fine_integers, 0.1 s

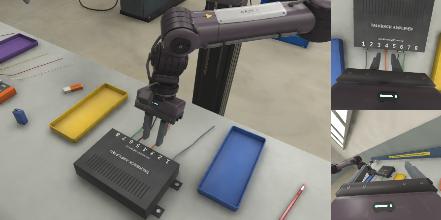R 483 -323 310, 70 71 -7, 62 -66 -43, 110. L 576 101 56, 30 0 -95, 0 -100 0, 30. Camera 947 355 566, -63 -38 -68, -54 84 3
48298,-32264,30989,-18286,-3181,-14122,11000,57633,10084,5648,-31033,-3,-4826,2985

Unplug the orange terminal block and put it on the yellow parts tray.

48272,-32276,31019,-18283,-3195,-14134,11000,58084,10077,3929,-31041,15,-4854,2985
